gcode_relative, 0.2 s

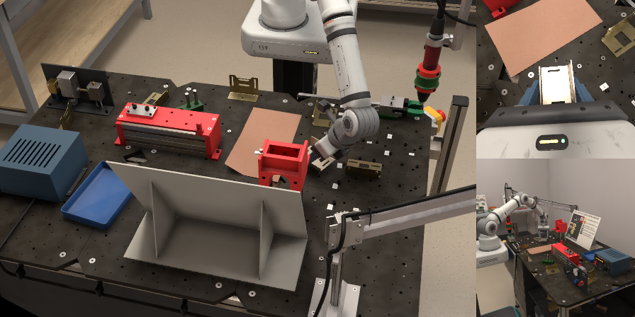R 587 205 46, -29 -50 -82, -87 49 0, 64. Camera 1741 379 1125, -69 -24 -68, -27 96 -6

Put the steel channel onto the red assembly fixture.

G91 G1 X0.5 Y-0.1 Z7.4 A0.0 B0.0 C0.0 S53.8
